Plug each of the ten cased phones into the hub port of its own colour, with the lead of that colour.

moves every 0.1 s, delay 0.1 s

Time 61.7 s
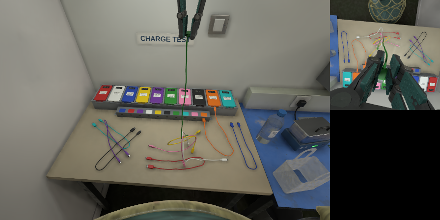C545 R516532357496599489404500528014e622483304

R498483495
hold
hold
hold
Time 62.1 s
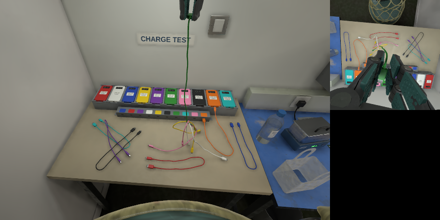C545 R516525357497599489404500528014e620481303

R498499498
R497499498
R498499499
hold
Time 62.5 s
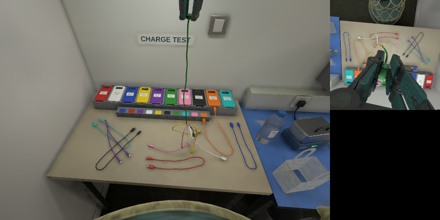C545 R516525357497599489404500528014e620481303

hold
hold
hold
hold
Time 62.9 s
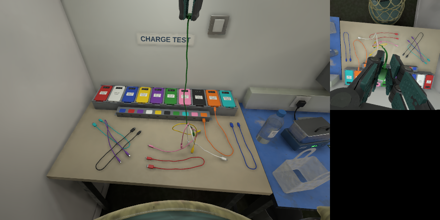C545 R515525357497599489404500528014e620481303

R500492500501500499500
R499481499504500499500
R499469499508500498500e494489488
R499461500511500496500e492486484
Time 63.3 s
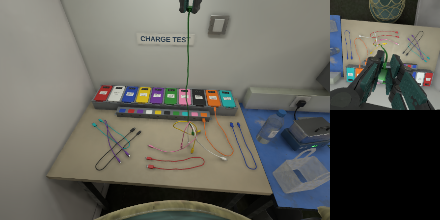C545 R516517357498600495404500528014e619478300

R499457501513500496500e491486483
R499458501513500496500e494494494
R500466500509500497500e497498500
R501478501505500498500e496497498
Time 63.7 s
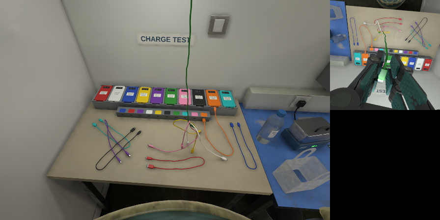C545 R516501357503599511404500528014e616474297

R500489501
hold
hold
hold
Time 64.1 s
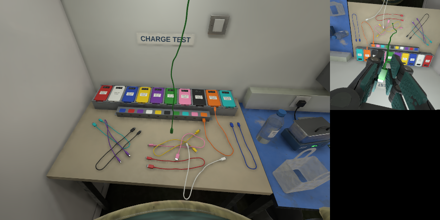C545 R516497357504599514404500528014e615473296

hold
hold
R500500500
R500501501
